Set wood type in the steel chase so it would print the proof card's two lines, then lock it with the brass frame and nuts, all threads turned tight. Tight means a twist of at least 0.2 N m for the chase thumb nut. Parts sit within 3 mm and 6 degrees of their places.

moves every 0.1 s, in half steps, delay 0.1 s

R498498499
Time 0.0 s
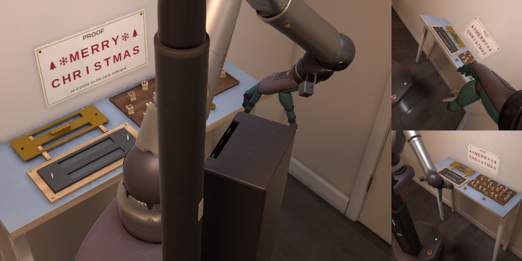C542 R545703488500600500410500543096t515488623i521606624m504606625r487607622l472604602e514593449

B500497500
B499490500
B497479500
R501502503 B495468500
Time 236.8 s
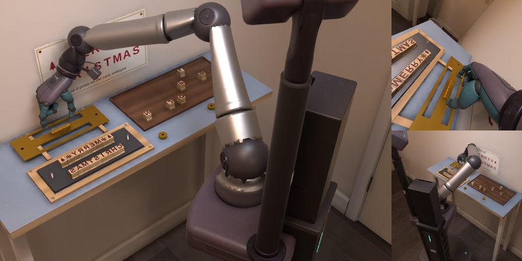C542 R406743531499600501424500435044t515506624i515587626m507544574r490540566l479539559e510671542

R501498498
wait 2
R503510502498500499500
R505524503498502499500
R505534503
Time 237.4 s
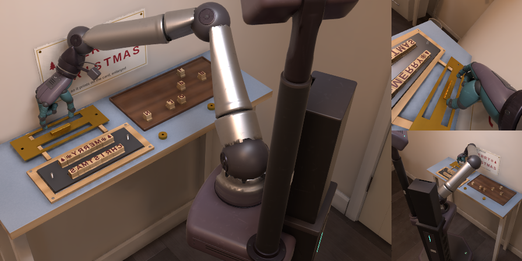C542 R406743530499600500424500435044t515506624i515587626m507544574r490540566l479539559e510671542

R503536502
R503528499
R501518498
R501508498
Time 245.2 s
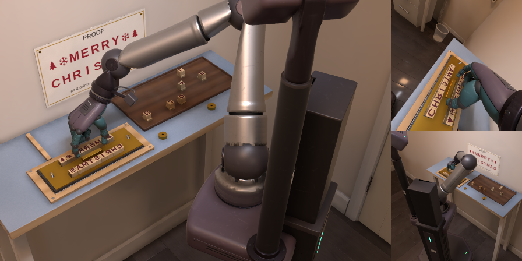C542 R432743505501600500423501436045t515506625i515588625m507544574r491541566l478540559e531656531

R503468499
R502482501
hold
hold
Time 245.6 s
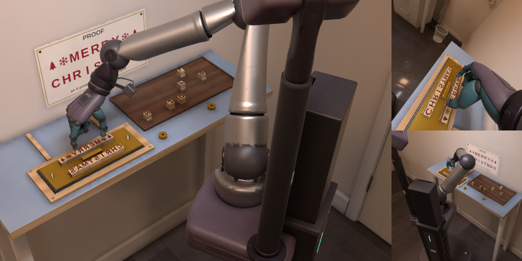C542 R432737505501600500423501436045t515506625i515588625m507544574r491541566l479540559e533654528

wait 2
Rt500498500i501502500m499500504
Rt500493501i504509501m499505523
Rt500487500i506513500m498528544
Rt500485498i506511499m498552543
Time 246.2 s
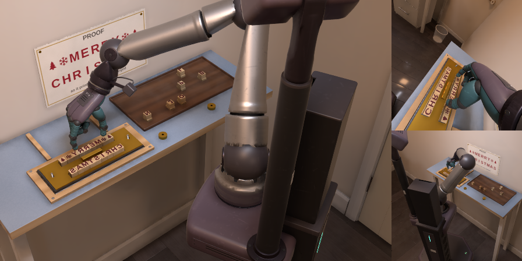C542 R432737505501600499423501436050t515503625i516592626m507543582r491541566l479540559e533654528

Ri505509498m500549525
Rm503536506
Rm502517500
Rt500499500
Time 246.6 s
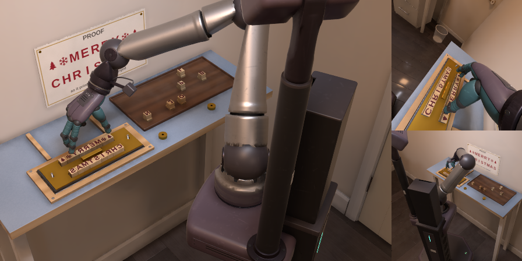C542 R432737505501600499423501436096t515489623i523606624m505598626r491541566l479540559e533654528

hold
hold
R503498499t500501500i500498501m500499500
R506498502500496500500t500512501i500485501m500488500
R512500503500492500500t500512501i500488501
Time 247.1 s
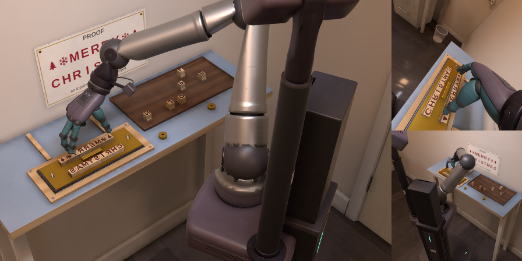C542 R432737505501600499423501436096t515488623i523606624m506606625r491541566l479540559e533654528

R521500509500484500500t500515501i500489500m500488500
R529502514500478500500t500513500i500490500m500488500
R543502523500466500500t500513500i500489500m500488500
R557504530500456500500t500513500i500489500m500488500
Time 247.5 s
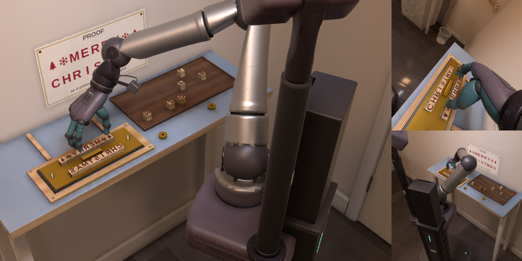C542 R435737506501600500428501430069t515505625i523589626m506590625r491541566l479540559e535656531

R568506534500446500500t500511500i500489500m500488500
R575506539500442500500t500502500i500499500m500498500
R577506540500438500500t501511498i500494499m500495499r499500498l500500499
R578508541500436500500t500502500i500496500m500497500r499500500l500499500
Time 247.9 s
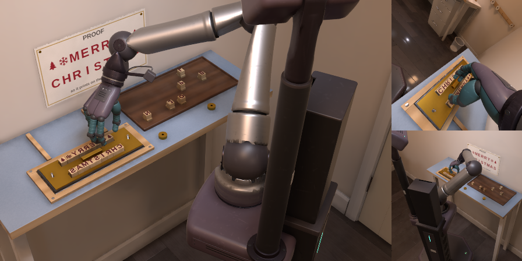C542 R445738512501600500452500413044t515518624i523577626m506576625r491541566l479540559e540664539

R580510542500434500500t500507499i500493499m500494499r500500499
R581512540500434500500t499498501i500499500m500498501r500500501
R581516540500436500500t500508499i500496499m500497499r500500499l500500499
R578518541501438498500t500497501i500501501m500501501r500500501l500500501
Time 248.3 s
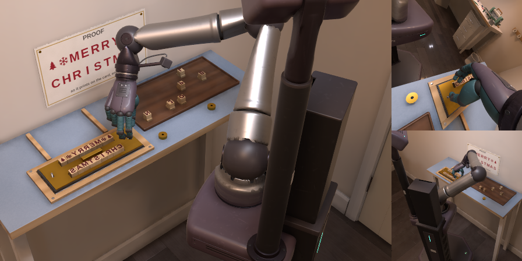C542 R459740519500600500488500401034t515523624i523571625m506572625r490540565l479539559e545671545

R573522538501440498500l500500501
R568524534501444498500
R556522527499454497500t500498500i500501500
R544518521499464497500
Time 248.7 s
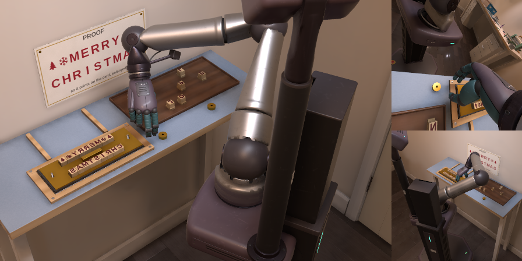C542 R472744526500600500524500403037t515521625i523572626m506573626r490540566l478539560e548677548

R529512514501476498500
R521510509500484500500
hold
R506502502500496500500
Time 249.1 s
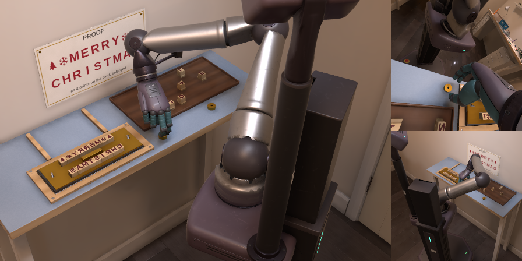C542 R478746529500600500541500409037t515521625i523573626m506573626r490540566l478539560e549679549

hold
hold
hold
R501512498
R501524498
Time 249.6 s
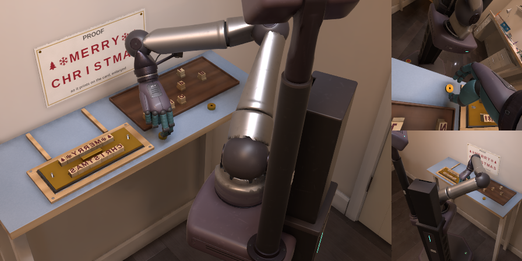C542 R478747530500600500542500409037t515521625i523573626m506573626r490540566l478539560e549680549

R501534498502500501500
R503534499
R501528498
R501518498
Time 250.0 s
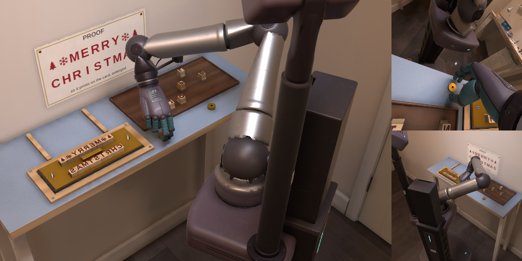C542 R479752530500600500542500409037t515521625i523573626m506573626r490540566l478539560e549681551

R501508498
hold
hold
R501502498t500506500i500494500m500494500
R503502499498500499500
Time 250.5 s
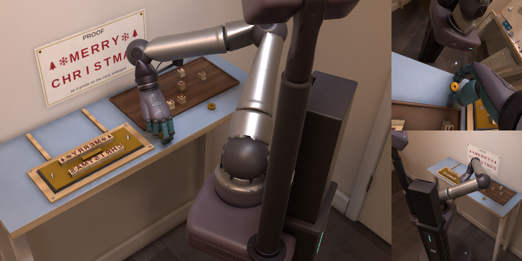C542 R479754530500600500542500409037t515521625i523573626m506573626r490540566l478539560e549682551

Rt500505500i500494500m500494500
Rt500505500i500493500m500494500
Ri500493500m501494500
Rt500505500i500493500m501494500
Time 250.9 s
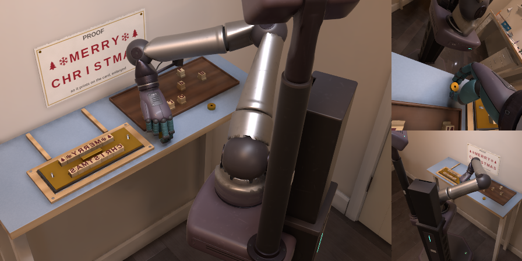C542 R479754530500600500542500409025t515526625i524566626m506565626r490540566l478539560e548683551

Rt500506499i500493499m500494499
Ri500497499m500498499
R501498498t501512497i499495498m499496498r500500498l501501498
R501488498t502519494i498492497m499493496r500500497e504502500
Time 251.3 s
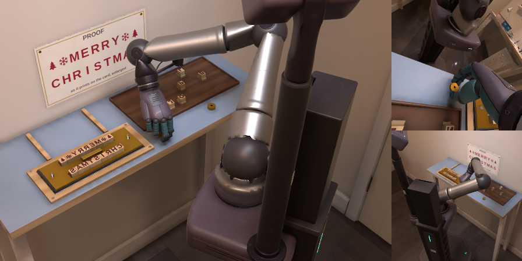C542 R479754530500600500542500409019t515527625i524561626m506561626r490540566l478539560e549683551

R499466497t502520494i498491497r500500497l501500497
R498444496500502500500t502513497i499493498m500495498r500500497l501500497
R484430488500506500500t501512497r500500497
R466430476500512500500r500500497l500500498
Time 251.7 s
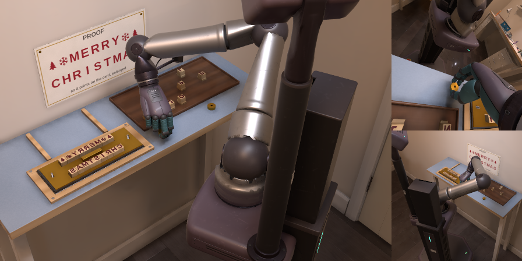C542 R478749530500600500542500409018t515529624i524562626m506561625r490540563l479539557e549681551

R434446455500522500500t501514496i499492497m500494497r500500497l500500498
R406468439500530500500t502516495i498491497m500493497l500500498
R386486427500536500500t502518495i498490497m500492497r500501497l500501498
R377494421500540500500l500501498
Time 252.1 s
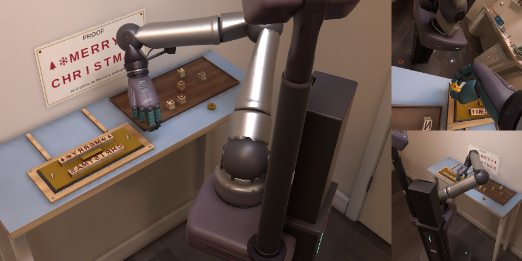C542 R469740524500600500532500405018t515529624i524561626m506561625r490540559l479540554e543676548

R377498418502540501500
R375498417501542503500r499501499l500501499
R375500417501542503500
R375500417499542502500
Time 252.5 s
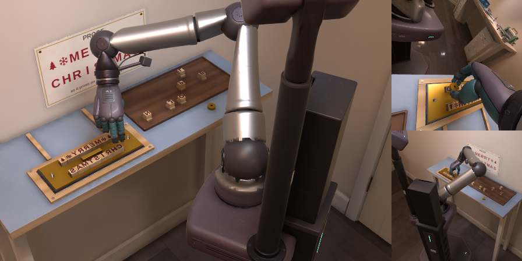C542 R448739510501600500509500400017t515529624i524562626m507561625r490541557l478541552e527673547

R375500417499542502500r500501499l500501499
R375498420499540502500e407496471
R382498424501538503500e412498467
R394500432501536503500
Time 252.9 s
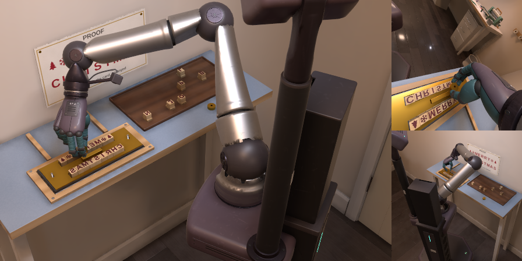C542 R426739496501600500484500401017t515529624i524562626m507561625r490542556l478542551e510671542

R422504448501528503500
R452504467501518503500
R478504486
Rt502515496i499491497m499494497r500501500
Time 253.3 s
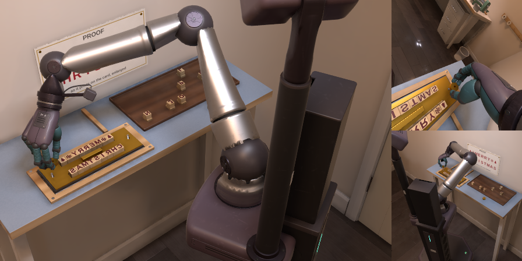C542 R411739486501600500468500405017t515529624i524562626m507561625r490542556l478542551e499671537

Rt502512497i499493498m499495498
hold
Rm500495498
Ri499492497
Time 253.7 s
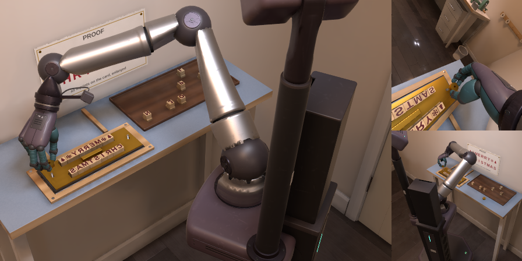C542 R409740485500600500466500406018t515529625i524562626m506561625r490543556l478542551e498671537

hold
hold
R503500502
hold
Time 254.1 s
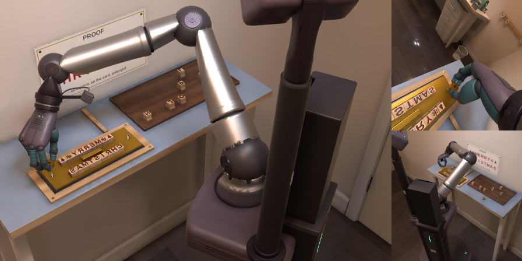C542 R409740485500600500466500406018t515529625i524561626m506561625r490543556l478542551e498671537

hold
hold
hold
R501508498
R499518497
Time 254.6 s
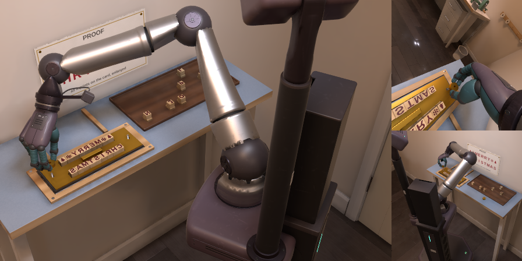C542 R410740486500600500466500406018t515529625i524561625m506561625r490543556l478542551e499671537

R500528496501500498500
R501528498
R503522499500492500500
R502516501500482500500
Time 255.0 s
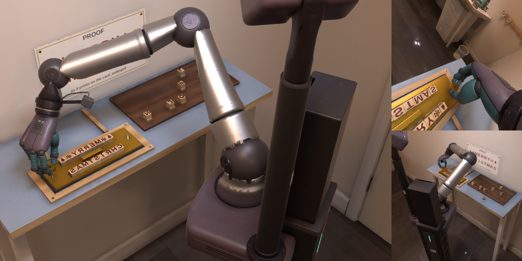C542 R409744485501600500466500406018t515529625i524561625m506561625r490543556l478542551e497672537

R503508499500466500500
R503504499500454500500
R503504499500442500500
R503502499500436500500
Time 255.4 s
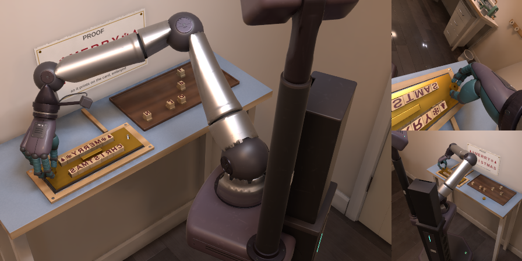C542 R409746485501600500482500402018t515529625i524561625m506561625r490543556l478542551e493677539

R503502499500438500500
R503502499500446500500
R503502499500464500500t500513496m500496498
hold
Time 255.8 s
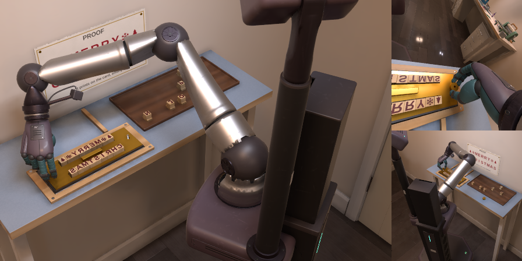C542 R410747485500600500519500402018t515529625i524561625m506561625r490543556l478542551e484684537

hold
hold
R503500499
R503504499
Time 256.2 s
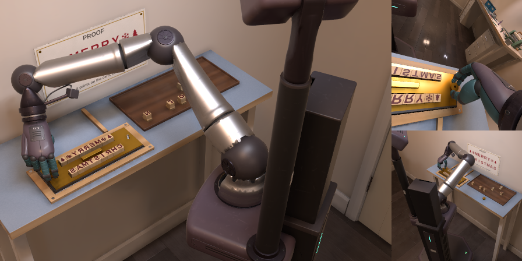C542 R410747485500600500526500404018t514529624i524561625m506561625r490543556l478542551e482685536

R503506499t503513497i498493498m500495498
R502506501500502500500
R500502500500514500500
R503500499500532500500
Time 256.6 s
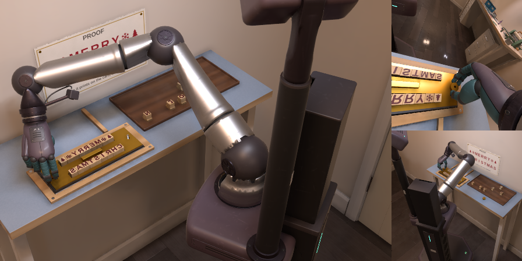C542 R410748485500600500526500403018t514528624i524561626m506561625r490543556l478542551e482685537

R503498499500568500500e556466520
R503498499500602500500
R502498501500630500500t503515495i499492497
R502498501499642502500t503517495i499491497m500494498
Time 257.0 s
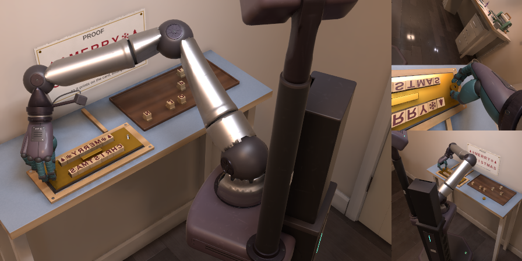C542 R409749485501600501493501400018t514528624i524561625m507561625r490543556l478542551e490680539

R502498501499646502500t503518495m499493498
R503500499499644502500t504518495i498491497m499493497
R504500500502628501500
R503500502502610501500
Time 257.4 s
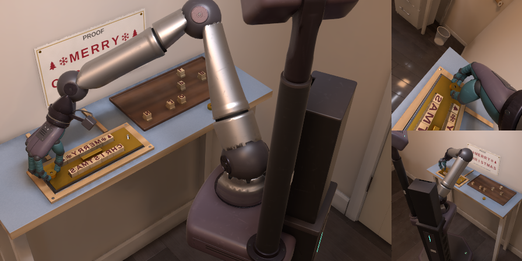C542 R409749485502600500420501439017t513529624i524561625m506561625r490543556l478542551e505658526

R503498502501590503500e505434337
R503498502501576503500
R504498500501566503500
R504498500502560501500
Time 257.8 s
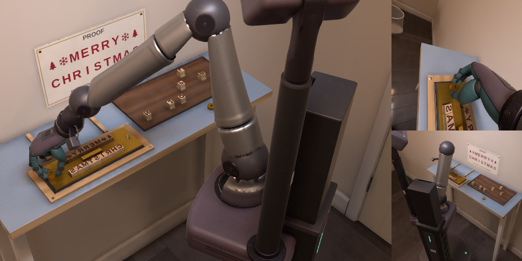C542 R409749486501600499400501494017t514529624i524561625m506561625r490543556l478542551e506644497

R504498500502558501500e493490407
R504498500500562500500
R504498500500570500500
R503498499503588499500
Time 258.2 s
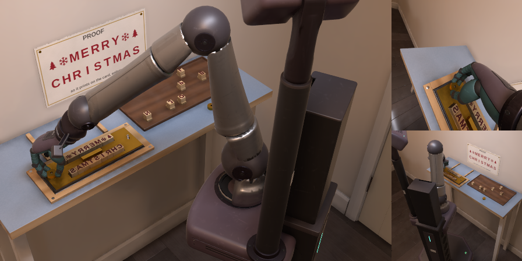C542 R409749486500600499404500529017t514529624i524562625m506561625r490543556l478542551e506641480

R503498499503608499500
R502498501503628499500i498488496
R503498502503638499500
R504498500503644499500
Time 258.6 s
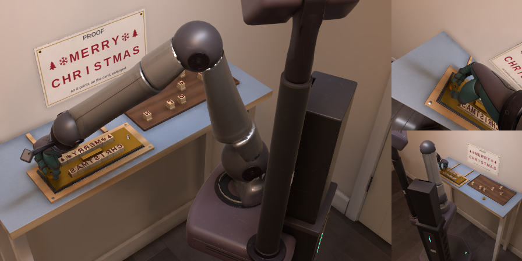C542 R409749486500600498437501578017t515529624i524562625m506561625r490543556l478542551e500643468

R504498500503646499500
R506498499501646498500
R504498498501642498500e399574483
R504498498499618497500
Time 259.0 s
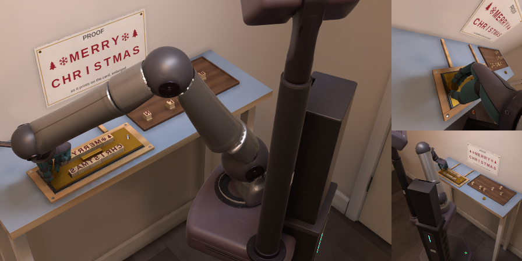C542 R410749486499600500518501598017t515529624i524561625m506561625r490543556l478542551e485653459

R504498498499584497500
R504498498499548497500
R503498499t503514496i498491497m500495499
Rt502512497i498492498m500496499
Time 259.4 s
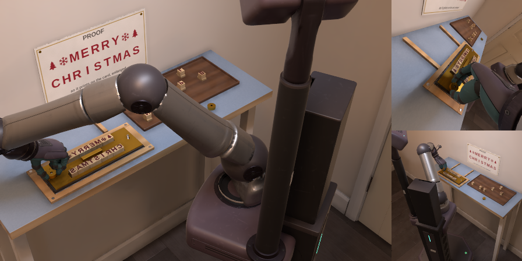C542 R410749486499600500568500573017t515529624i524562625m506561625r490543556l478542551e474661459

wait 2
Rt501508498i499494498m500497499
Rt500502500i500499500m500499500
Rt500499500i500502500m500502500
Rt500497500i500504500m500504500
Rt500495500i500506500m500507500r500499501l500500501
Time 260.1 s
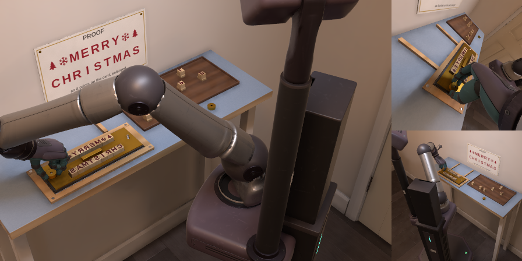C542 R410749486500600500570500571020t515527625i524563626m506562626r490543556l478542551e473662459

Rm500506500r500498503l500498503
Rt500499500i500502500r500499503l501497504
Rt500501500r500499506l501499503
Rt500502500r500499505l500500502
